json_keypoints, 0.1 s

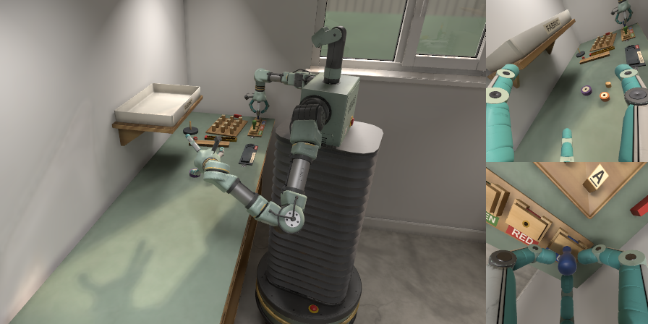R 551 -547 65, 2 1 -100, 35 -94 0, 34, tips 0 -25 132, 22 12 132, -22 13 132. L 408 358 240, 68 -71 -18, -71 -70 4, 142, tips 0 82 147, 71 -41 147, -71 -41 147. Base. Camera -248 1394 875, 37 -79 -48, -90 -43 2
{"right": {"points": [549.0, -548.4, 185.3, 541.7, -522.0, 65.3, 560.8, -572.7, 65.3], "thumb": [0.0, -25.3, 132.4], "index": [21.7, 12.4, 132.2], "middle": [-21.6, 12.6, 132.3]}, "left": {"points": [326.0, 442.6, 261.4, 350.3, 301.0, 243.7, 465.9, 414.4, 236.9], "thumb": [0.0, 82.0, 146.6], "index": [71.1, -41.0, 146.5], "middle": [-71.1, -41.0, 146.5]}, "base": [0.0, 0.0, 0.000]}

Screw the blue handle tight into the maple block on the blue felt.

{"right": {"points": [549.9, -547.8, 185.1, 529.9, -530.1, 64.9, 573.2, -564.4, 65.3], "thumb": [0.0, -25.5, 132.4], "index": [22.2, 12.7, 132.4], "middle": [-21.8, 13.1, 132.3]}, "left": {"points": [326.3, 442.7, 261.0, 350.6, 301.0, 243.6, 466.2, 414.4, 236.7]}, "base": [0.1, 0.0, 0.000]}
